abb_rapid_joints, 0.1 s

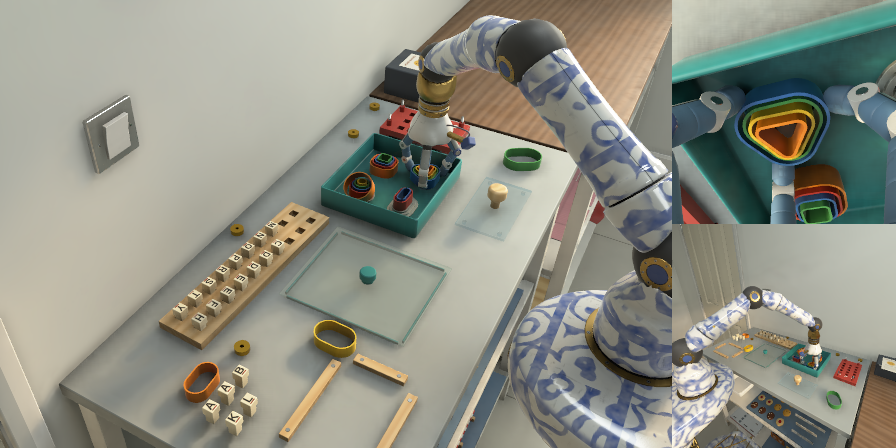R joints 21 54 -22 74 21 56 -92, 535 -321 28, 0 0 -100, 70 71 0, 60, tips 0 -38 146, 33 19 146, -34 19 146. Torso joints 560. Base. Camera 131 811 864, 37 -68 -64, -87 -49 2
MoveAbsJ [21.2,54.1,-22.1,73.6,21.2,56.2,-92.1], vmax, fine, tool0;
g_MoveTo 60.4;
Set_thumb [0.0,-37.9,146.4];
Set_index [33.2,19.2,146.2];
Set_middle [-33.5,18.7,146.4];
Set_torso [560.1];
Set_base [0.0,0.0,0.0];

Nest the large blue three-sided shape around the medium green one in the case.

MoveAbsJ [21.2,54.2,-22.0,73.7,21.3,55.8,-92.1], vmax, fine, tool0;
g_MoveTo 45.9;
Set_thumb [0.0,-35.8,146.5];
Set_index [29.7,16.7,145.5];
Set_middle [-30.1,16.3,145.5];
Set_base [0.0,0.1,0.0];
